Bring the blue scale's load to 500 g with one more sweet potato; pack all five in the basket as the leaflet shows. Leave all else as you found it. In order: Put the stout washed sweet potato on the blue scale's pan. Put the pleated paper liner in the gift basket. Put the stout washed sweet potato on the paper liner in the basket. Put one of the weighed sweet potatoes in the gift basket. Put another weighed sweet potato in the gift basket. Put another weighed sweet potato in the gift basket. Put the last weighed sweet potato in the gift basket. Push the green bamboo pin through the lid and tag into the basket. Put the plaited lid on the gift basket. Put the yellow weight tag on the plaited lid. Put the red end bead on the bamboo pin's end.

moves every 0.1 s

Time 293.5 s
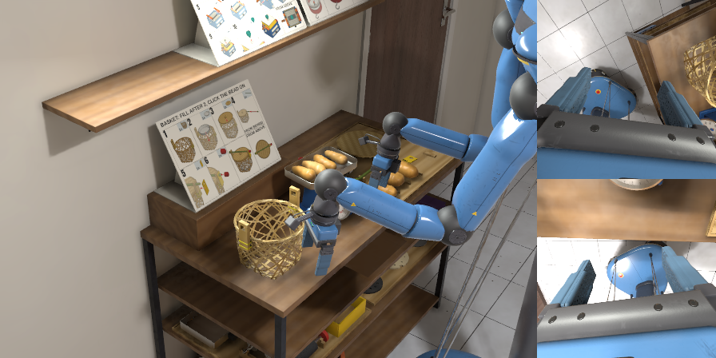C532 R587794702483598496550512586094e674748687 L528772592487599507475490596094e610742584

R500500500500500500477
R499497505499508504500 L505501507502501505500
R497493514497520510500 L514501518506504512500
R497488522494530514500 L525502530510506519500
R497485527491537517500 L534502540512508524500
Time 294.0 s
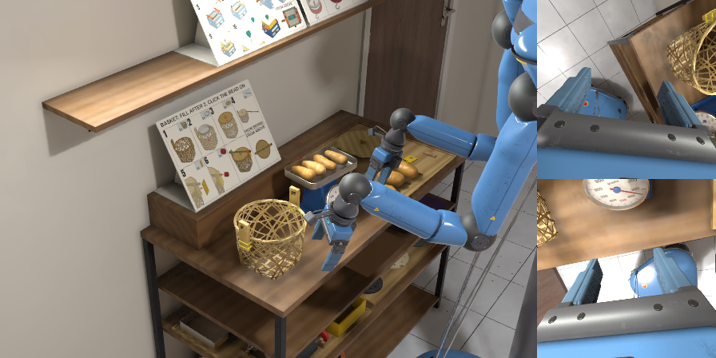C532 R585790709466594499573527562071e679747684 L536773601468593519485475596094e625746584

R497483530488541516500 L540502545511509526500
R497482532485543514500 L542502547509509525500
R497483534483544512500 L542503547507509523500
R497484535480544509500 L542503547506508522500
R498484534478544507500 L537502540505507518500
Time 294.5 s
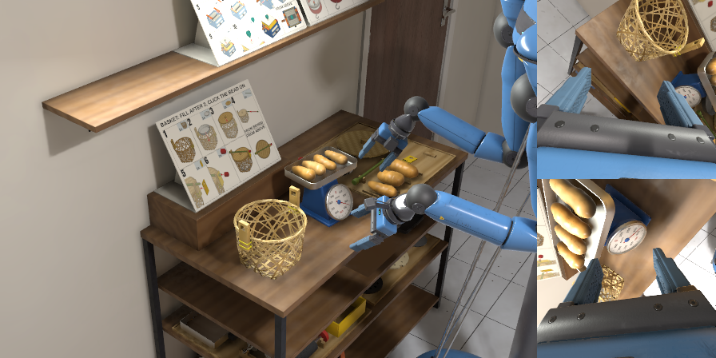C532 R585781728447584508581553477071e681746678 L560775626437567540515460591094e668744574

R500484534477544506500 L529502530504505514500
R503484534477543505500 L517501519502503508500
R504484534476543504500 L507500508501502503500
R504487530478538503500
R504491524483530501500
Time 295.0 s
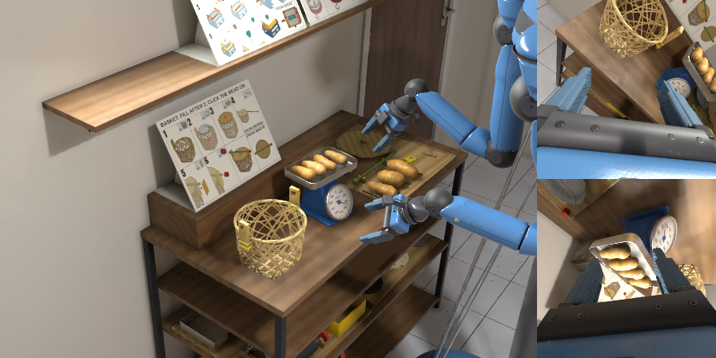C532 R587773745447584514530533411071e672747682 L567775632432559544523460588094e674740563

R503494515490519500500
hold
R500499500500501500500
R500500499500500500500
L500500500
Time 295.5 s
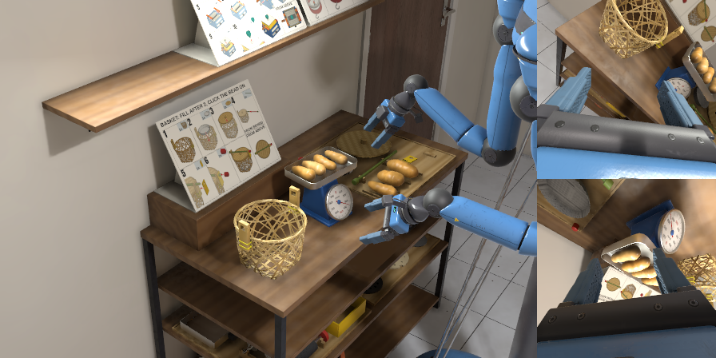C532 R587772748449585514519528406071e669748685 L567775632432559545523459588094e674740564

B502502495
B507507483
B513514467
B519520453
B523524442
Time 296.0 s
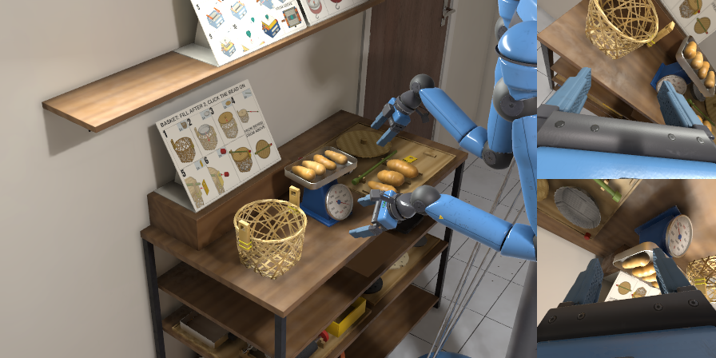C532 R594772752451585520508528404071e668748681 L560775640438559552533460585094e661740560

B526526436
B527526434
B526525437
B522522444
B517517455
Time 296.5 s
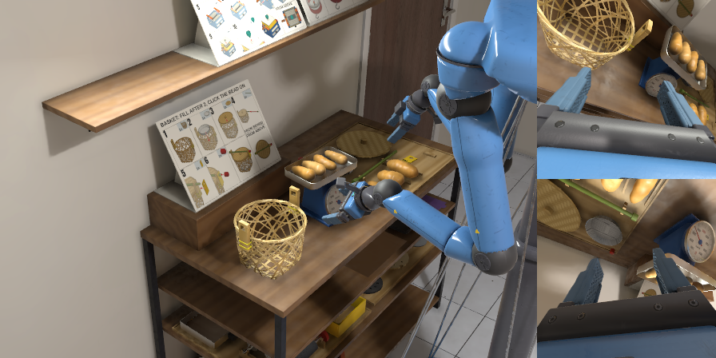C532 R607772758457585531486528405071e663748671 L547775657452559565552459575094e627740555

B512511469
B506506485
hold
hold
hold
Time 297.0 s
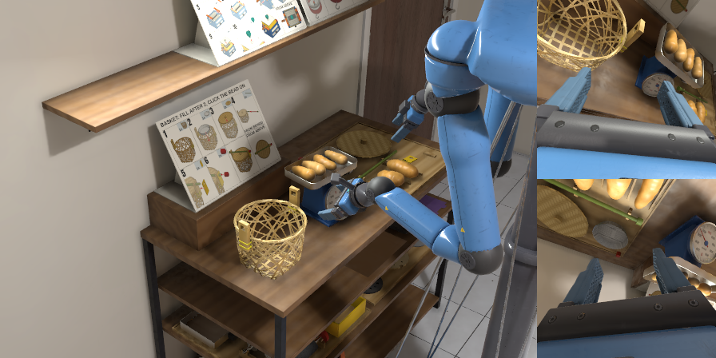C532 R610772759458585533482528406071e661748669 L546775661455559567555460573094e619740556

hold
hold
hold
hold
hold
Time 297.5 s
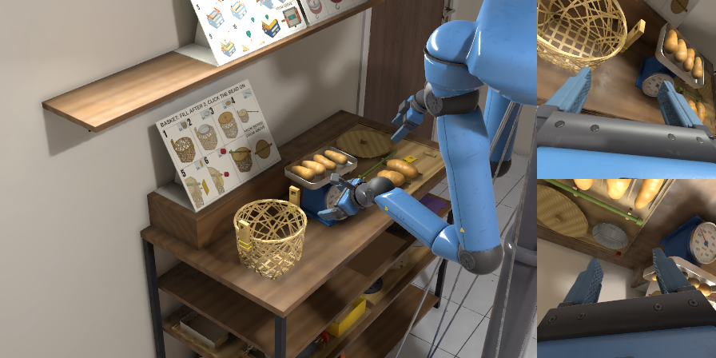C532 R609772759458585533482528406071e661748669 L546775661455559567555459573094e619740556

hold
hold
R500502500 L500502500
R500507500e500507500 L500507500e500507500
R500514500e500516500 L500514500e500515500
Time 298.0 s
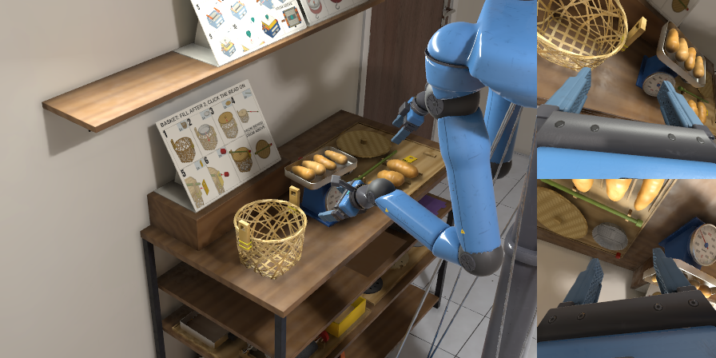C532 R610773759458585533482528406071e661749669 L546776661455559567555459573094e619741556

R500519500e500520500 L500520500e500520500
R500523500e500520499 L500524500e500520500
R500524500e501520499 L500523500e500520500
R500522500e500520499 L500521500e500520500
R500521500e500520500 L500520500e500520500
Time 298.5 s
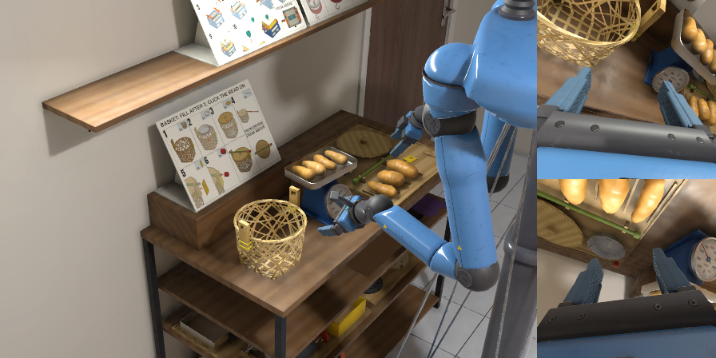C532 R610787759458585533482528406071e661760668 L546790661455559567555460573094e619753556

R500520500e500520500 L500520500e500520500
R500519500e500520500 L500519500e500520500
R500519500e500520500 L500519500e500520500
R500518500e500520500 L500519500e500520500
R500519500e500520500 L500519500e500520500
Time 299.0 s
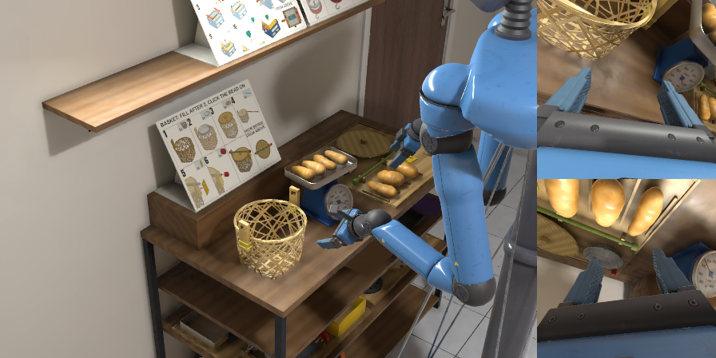C532 R610797759458585533482528406071e661771668 L546800661455559567555460573094e618764556

R500519500e500520500 L500518500e500520500
R500520500e500520500 L500519500e500520500
R500518500e500520500 L500519500e500520500
R500515500e499520501 L500515500e500520500
R500509500e499515502 L500508500e500515500
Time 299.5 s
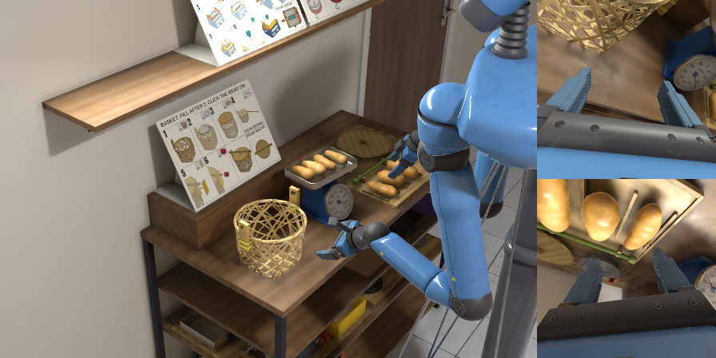C532 R610807759458585533482528406071e661782669 L546810661455559567555459573094e618775556

hold
hold
hold
hold
hold
R504504506497507504500
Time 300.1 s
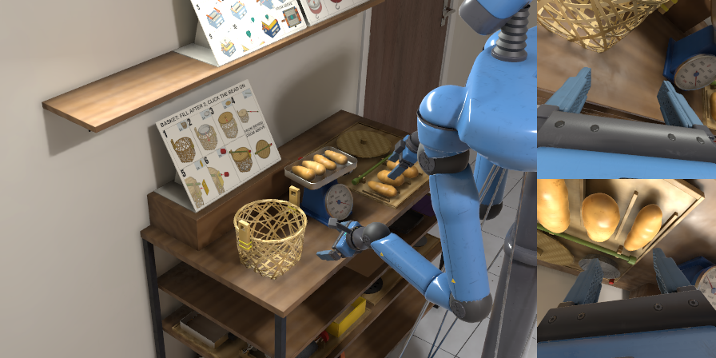C532 R610808759458585533482528406071e661784669 L546811661455559567555459573094e618777556

R509508513494516509500
R514512520492522513500
R516514522490525515500
R513511519491522513500
R509508514493516509500
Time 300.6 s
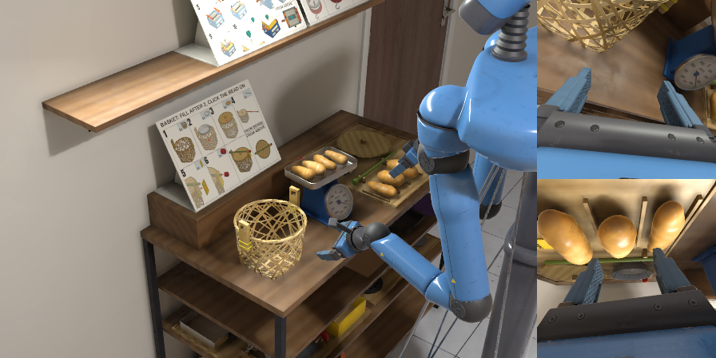C532 R617814768453580538443505418071e660784670 L546811661455559567555460573094e618777556

R505504507496508505500
R502501502
hold
hold
R492511505501502499500
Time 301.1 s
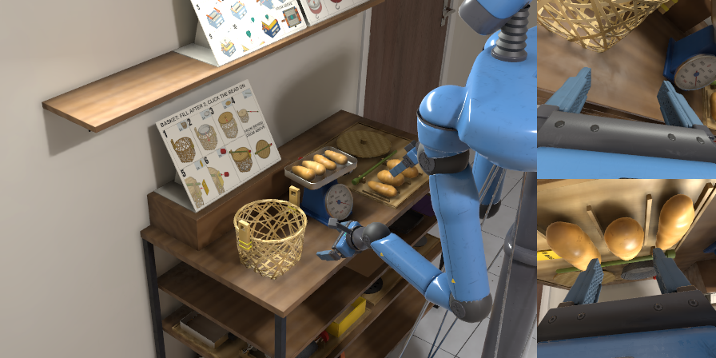C532 R618816771452579539437500423071e660784670 L546811661455559567555459573094e618777556

R485523511501504499500
R485526512
R487523510
R492514507
R497506503500500500473
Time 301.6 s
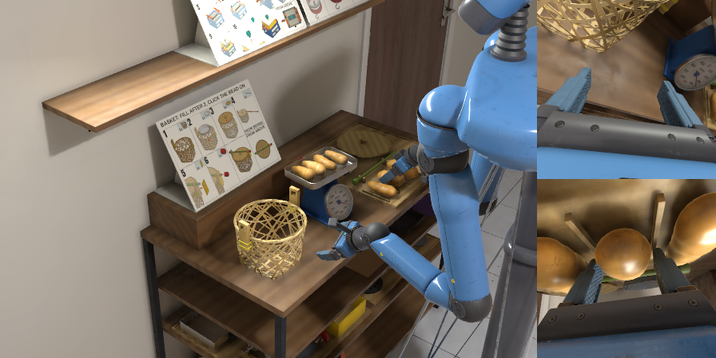C532 R611827776454579541434501424071e659784675 L546811661455559567555460573094e618777556

hold
hold
hold
hold
hold
R499498500500500500490
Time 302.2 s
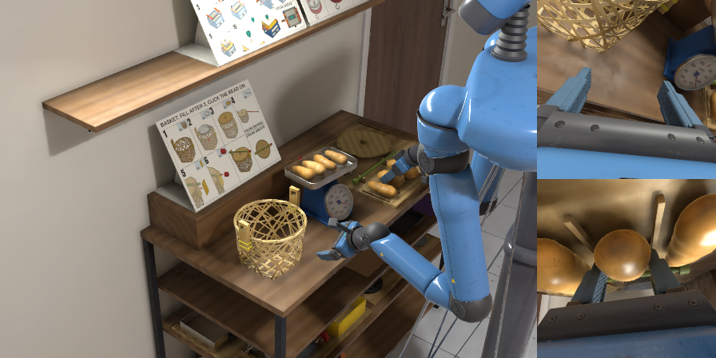C532 R611827776454579541435501424057e659784675 L546811661455559567555459573094e618777556

R498483499500500500490
R495466498500500501490
R485454492501501502500 L500500499
R473448486501502502500
R464449481501502503500
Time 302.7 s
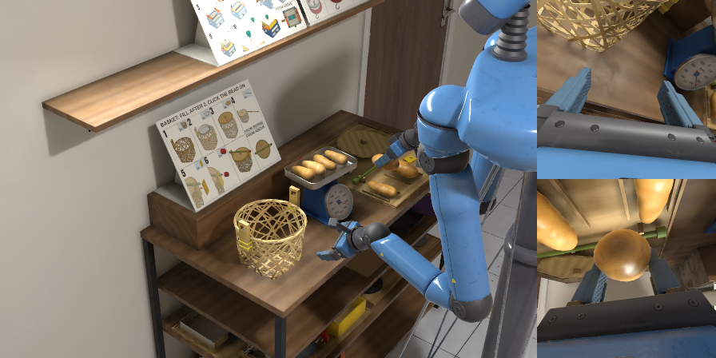C532 R602805772453577543433500426057e659784676 L546811660455559567555460573094e619777556

R460453479500502503500
R458456478500502502500
R456459477500502502500
R453462475500502502500
R452466474500502501500
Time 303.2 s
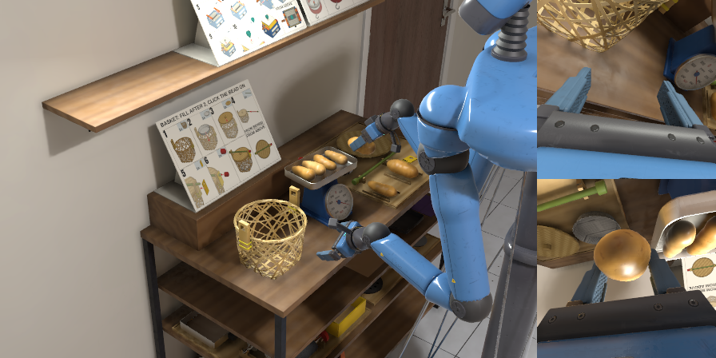C532 R577783760453575545429498429057e651783683 L546811661455559567555460573094e619777556

R450472472500502499500
R448477470500502499500
R447481470499503498500
R449485471498503497500
R458489475
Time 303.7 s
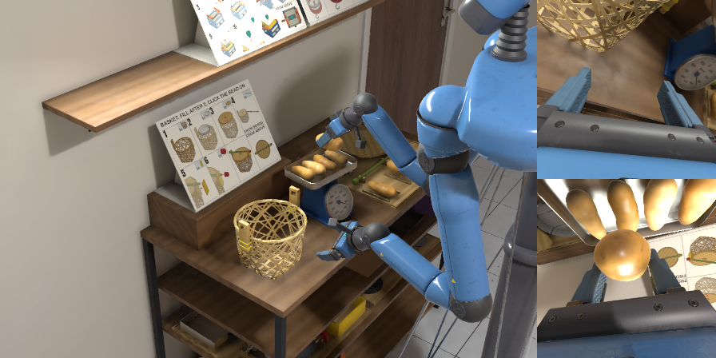C532 R551772746458578547426500433057e630778689 L546811660455559567555460573094e619777556

R471493482499501498500
R485496491
R496498497
hold
hold
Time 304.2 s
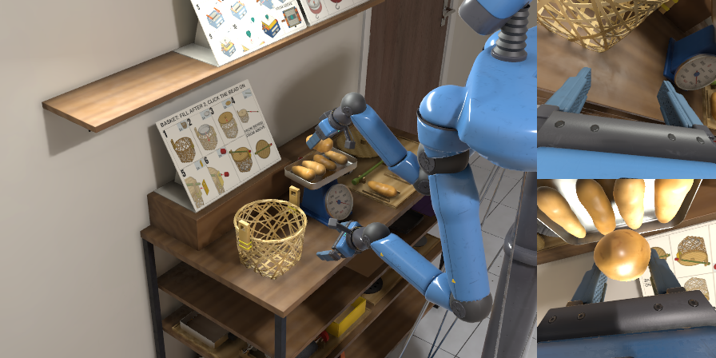C532 R542771741460579546425501434057e623775689 L546811661455559567555460573094e619777556

R502513503
R502527506500499501500
R501527504
R501521501
R501513500
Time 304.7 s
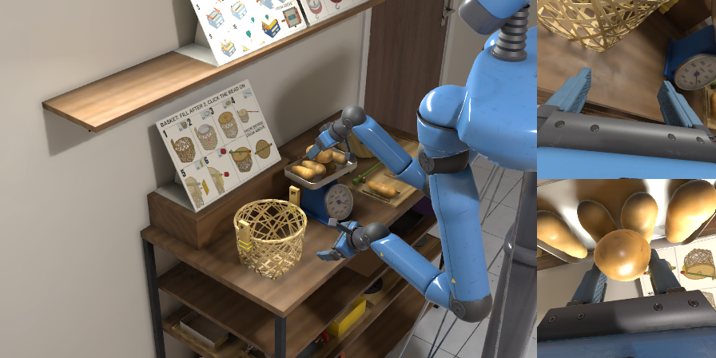C532 R543783743459579546426500433057e629778688 L546811661455559567555460573094e619777556

R500507499500500500516
hold
hold
R500500500
hold
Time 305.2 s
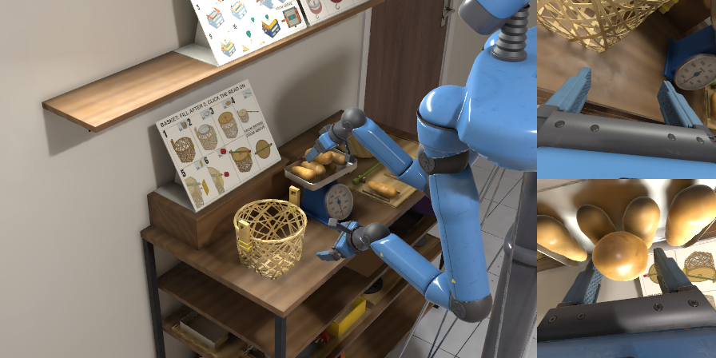C532 R543784743459579546426500433073e630778687 L546811660455559567555459573094e619777556

hold
hold
hold
R508486493
R515473489499501501460
R521472497495505506460
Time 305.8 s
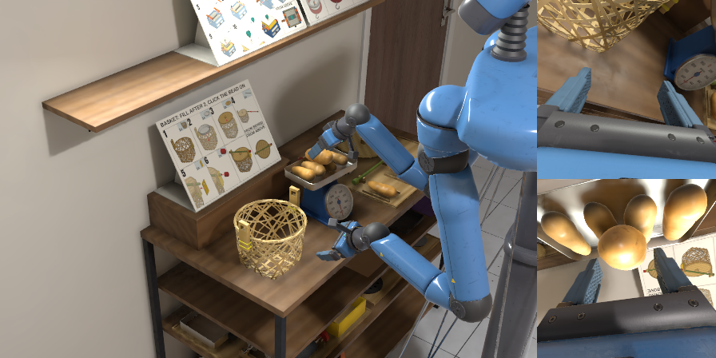C532 R545779741458578546425499433073e630778687 L546811661455559567555460573094e619777556

R525479510491509512460
R529494526486514516465
R531509539483518517500
R531522546482520515500
R530531548481519512500
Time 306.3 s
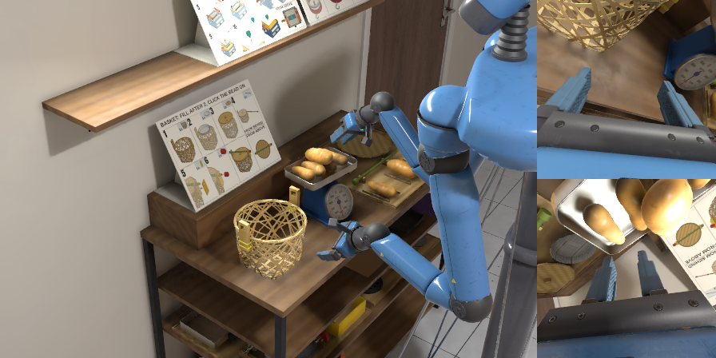C532 R562777755448576539416462462028e641781690 L546811661455559567555460573094e619777556

R529537546481519509500
R529540545482519507500
R528543543482519503500
R527545542481518500500
R525545541481518497500
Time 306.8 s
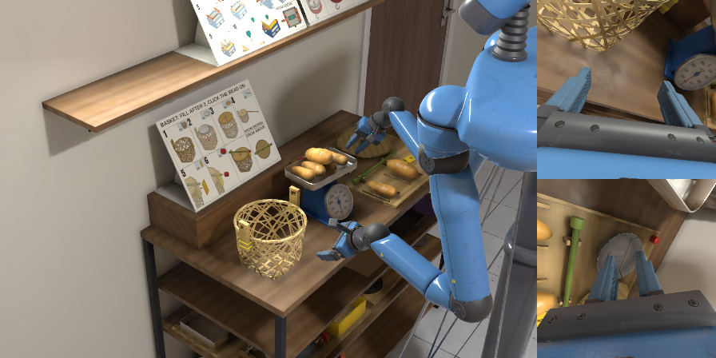C532 R579801780451583528416447511028e645780698 L546811660455559567555459573094e619777556

R523544537483517494500
R519535528487514494500
R513523519491510495500
R506511509495505497500
R502502502
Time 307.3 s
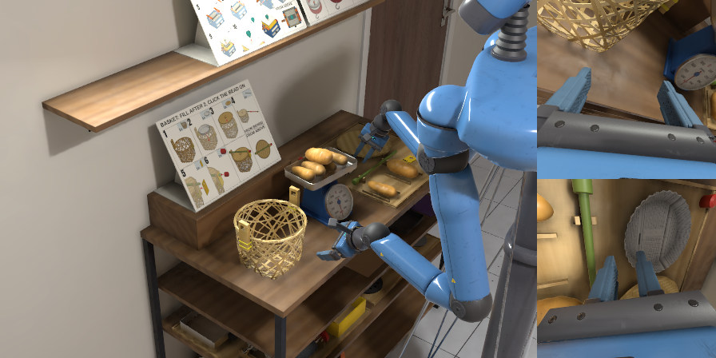C532 R588817793463591518419459541028e643775711 L546811661455559567555460573094e619777556

hold
hold
hold
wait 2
R499499500
hold
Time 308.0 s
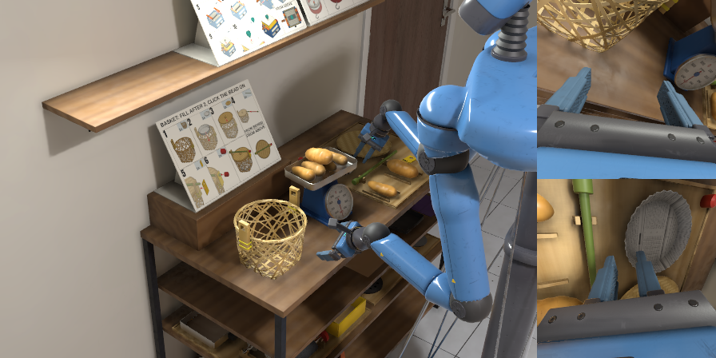C532 R588817793463591518418459541028e642775711 L546811660455559567555460573094e619777556

hold
hold
R496513502500500499500
R492525504
R490527505
R491523505
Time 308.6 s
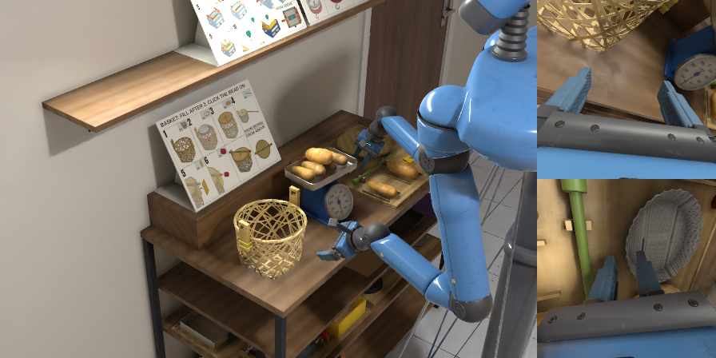C532 R585826795464592518418460541028e641773712 L546811660455559567555460573094e619777556

R494514503
R497506501501501500472
hold
hold
hold
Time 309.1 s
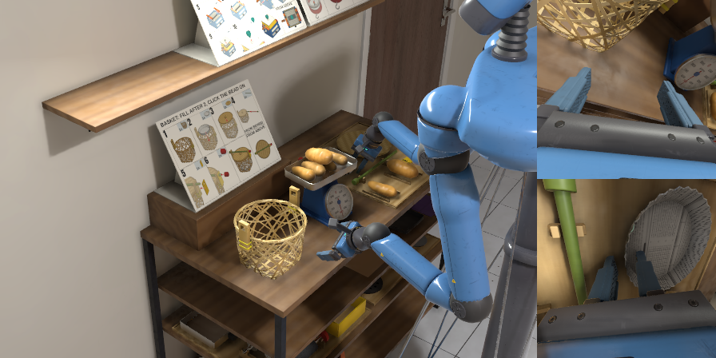C532 R583830796464592519418460541024e640773713 L546811660455559567555459573094e619777556

hold
hold
R500498500
R498483499500500501500
R495465497501501503500
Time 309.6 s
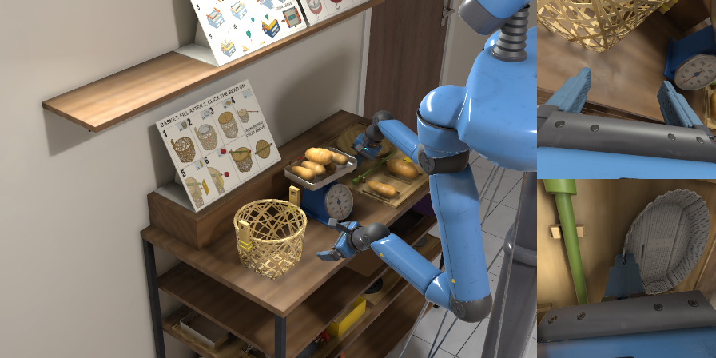C532 R583827795464591519419459541002e640773713 L546811661455559567555460573094e619777556

R488453492501502506500
R480446487502503510500
R474444481503505512500
R471446476502505512500
R471449472502503511500
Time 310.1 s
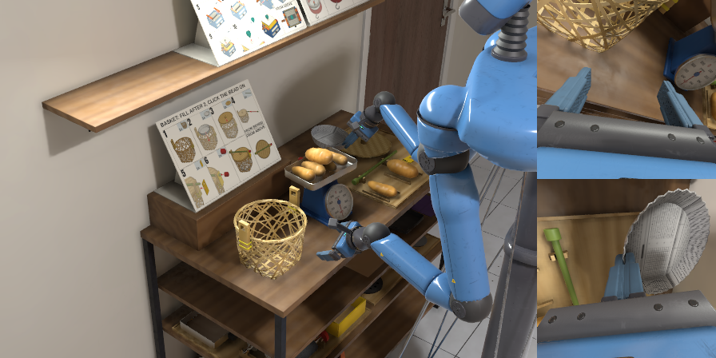C532 R571798787450583526430444545002e639775707 L546811660455559567555460573094e619777556

R471454467502502510500
R473459461502501508500
R475464455502500506500
R476470450502499503500
R478474446502498502500
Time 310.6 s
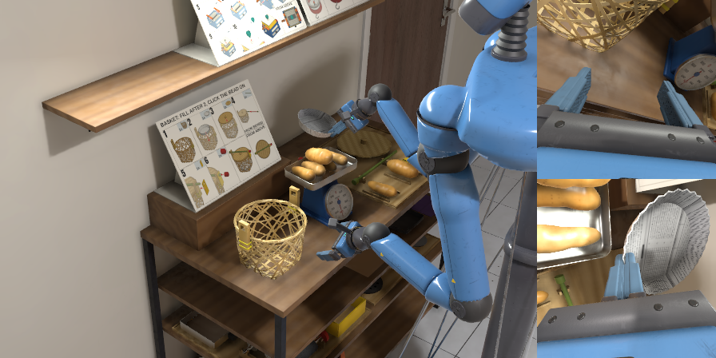C532 R556776765441574531439433543002e636777699 L546811660455559567555460573094e619777556

R479480444502497501500
R478486443502497499500
R478492442502498498500
R479497442502498498500
R479501441502498498500
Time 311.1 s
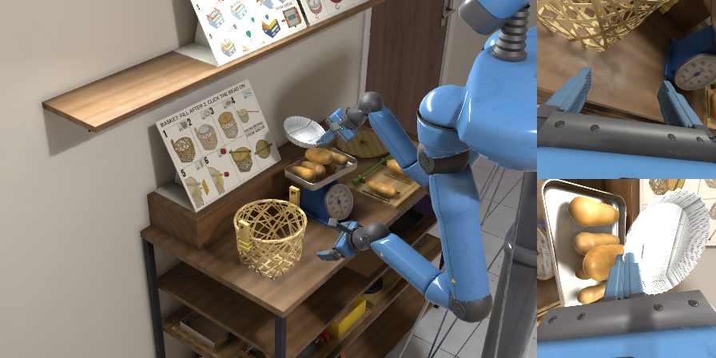C532 R543769733441574532436433537002e631779688 L546811660455559567555460573094e619777556

R479503441502498497500
R480504441501498496500
R480504441501498496500
R479505441501498495500
R480506441500498494500
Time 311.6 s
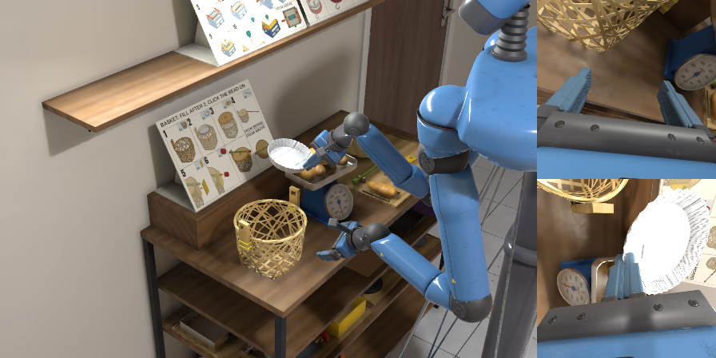C532 R532771703445577532431436533002e624777677 L546811660455559567555460573094e619777556

R481508440498498493500
R482511440496499491500
R485516443493500489500
R487519448490501488500
R491517460490501490500
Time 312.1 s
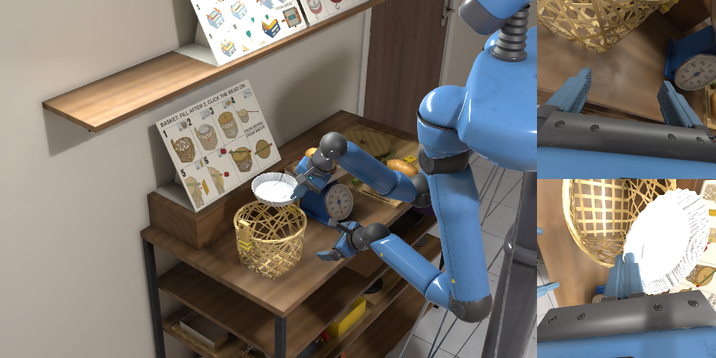C532 R520779668461589524420454538002e610769666 L546811660455559567555460573094e619777556

R495512474492500493500
R498506488496500496500
R500501497
hold
hold
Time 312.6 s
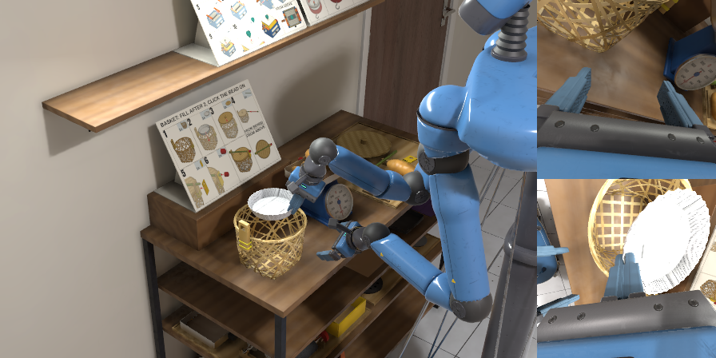C532 R518782661467593517417463542002e606767664 L546811660455559567555460573094e619777556

hold
hold
R497515502496500493500
R494530502492500485500
R492538502491500481500
R492540502490500480500
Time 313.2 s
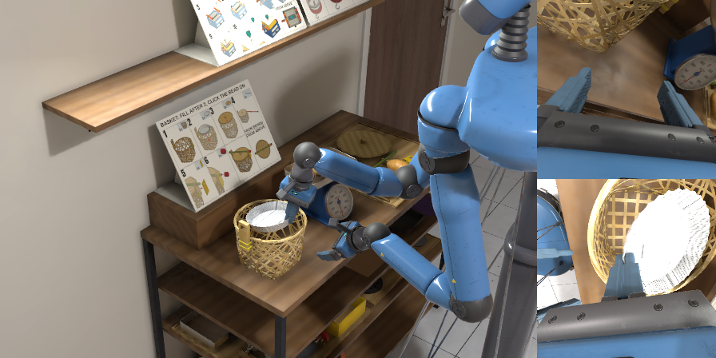C532 R516794662486599508412484544002e600761666 L546811660455559567555460573094e619777556

R494539502491500483500
R496537501493500488500
R499532500496500493500
R501524500
R501515500500500500500
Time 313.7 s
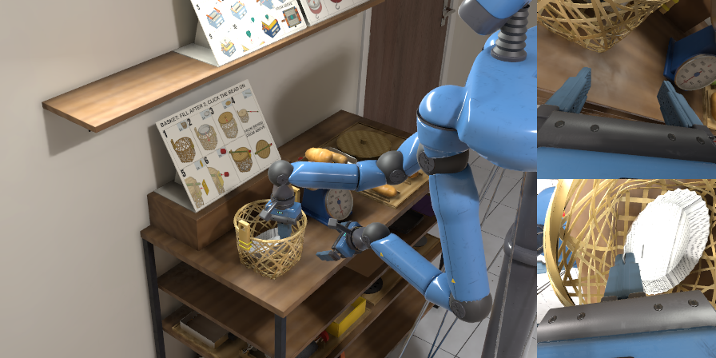C532 R514813663506600496411507545002e591753670 L546811660455559567555460573094e619777556

R500508500500500500528
R500505500
R500505501
R500506501
R500506500
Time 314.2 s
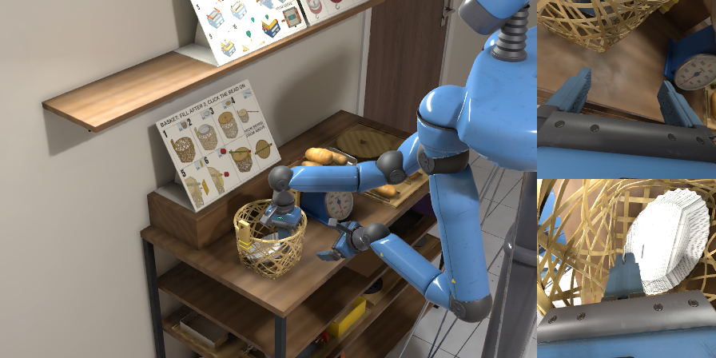C532 R514817663506600496411507545002e590752670 L546811660455559567555459573094e619777556

R500505500
R500506500
hold
hold
hold
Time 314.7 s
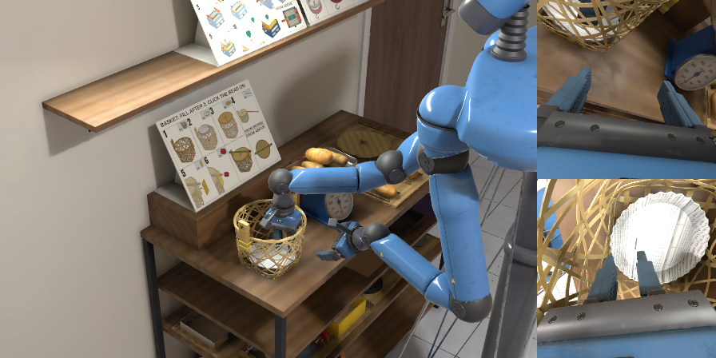C532 R514819663506600496411507545030e590752670 L546811660455559567555459573094e619777556

hold
hold
R500482500
R500463500
R500451500
R501447500500500501500
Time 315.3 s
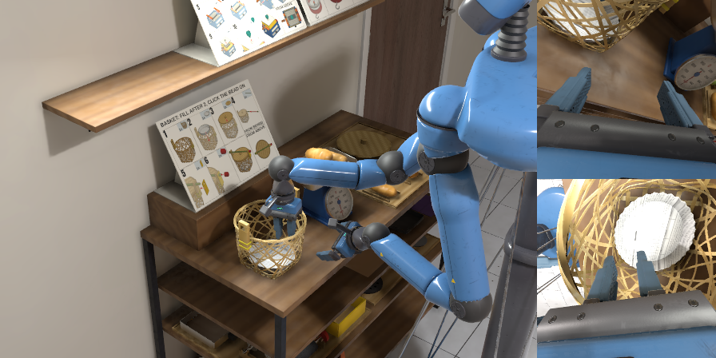C532 R514805663506600496411507545030e590752670 L546811660455559567555459573094e619777556

R502456502500502506500
R505469505500504511500
R510479509500507514500
R516484513500509516515
R523486518500512518500
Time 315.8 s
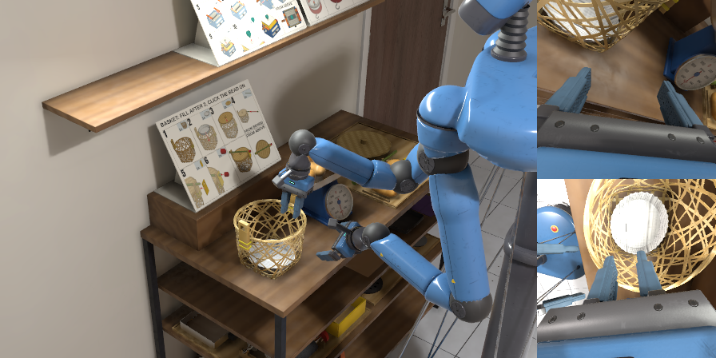C532 R518788666483599498417487554030e601763671 L546811660455559567555459573094e619777556

R529486524500514518500
R534487534500517516500
R535487543499519515500
R532488551499519514500
R529490557499519512500 L500499503499500500475
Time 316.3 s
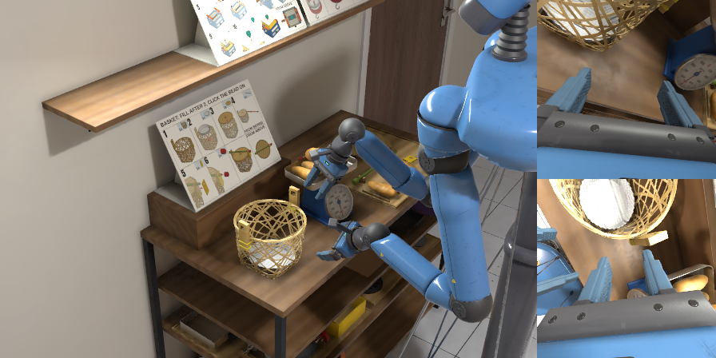C532 R537780686454589508445465576045e626778676 L546811660455559567555459573094e619777556

R526491560498519510500 L500492514497501500500
R524491560498518509500 L501484528495502501500
R522492561497517507500 L502477542492503501500
R521492562496517506500 L502471551490504502500
R520493562496516506500 L502469554491505502500
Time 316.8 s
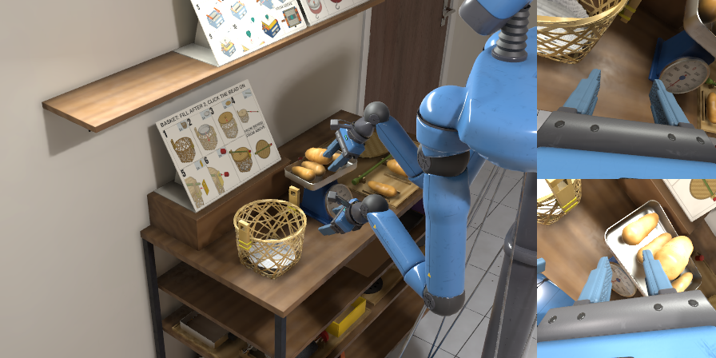C532 R551775719445581521480463591045e637781683 L547801678456565562560470574069e604783571

R519494562495516506500 L502469554492505502500
R517495563494516505500 L502469554492505503500
R516496562494516504500 L502469554492505503500
R515497562493516504500 L502469554492505503500
R513498563493516504500 L501469555493506504500
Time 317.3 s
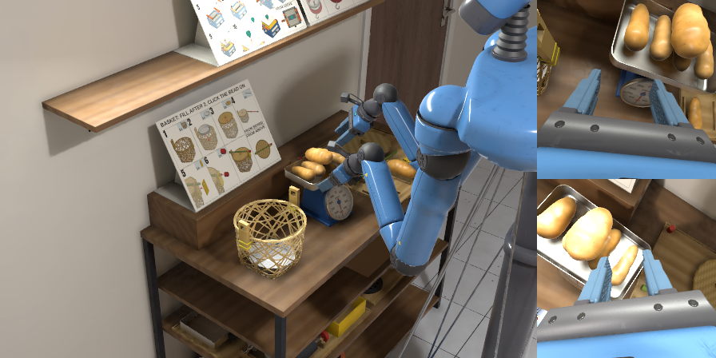C532 R562772753445579528512474596045e637779695 L549784708457572555568485572069e592781608

R513499563493516504500 L499471555493506504500
R513499562493515504500 L498473552492504504500
R513499562493515503500 L498479543493503503500
R513499562492516503500 L498485530495503503500
R512499559492515503500 L498493515
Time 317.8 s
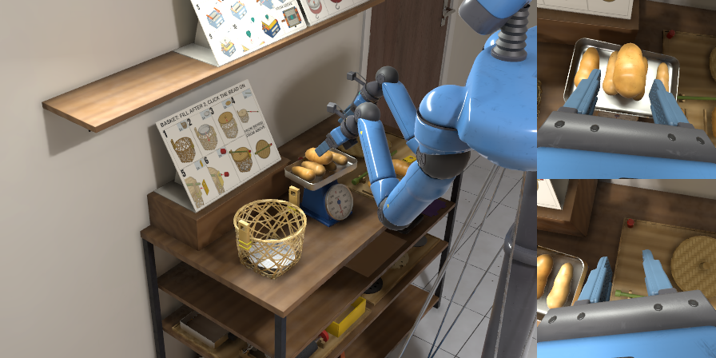C532 R570772789448579532542491590045e635771714 L549771734456576548574500567069e588767637

R511499554493514502500
R509499541495511501500 L500499499
R506499526497507500500
R502499513
R500500503500501500500
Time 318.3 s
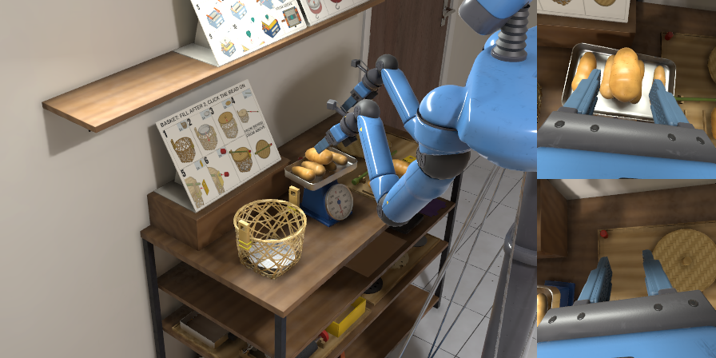C532 R575772808452581533556500583045e634763726 L549771735456575549574500567069e588766638

hold
hold
hold
hold
L498505504500492500500
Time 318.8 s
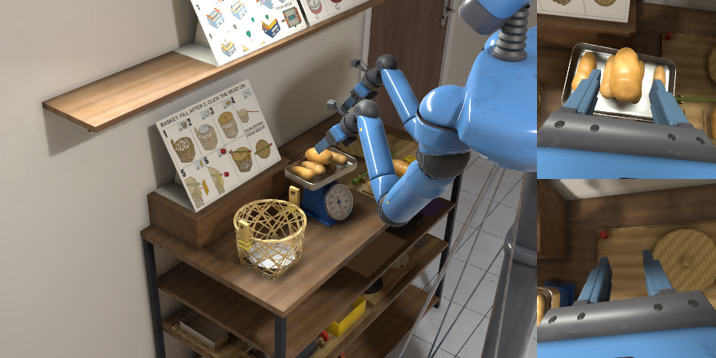C532 R575772808452581534557500582045e634763726 L549771735456575549574500567069e588766638

L496511508500486500500
L493517510499490500500
L488520511
L487521510
L488518508
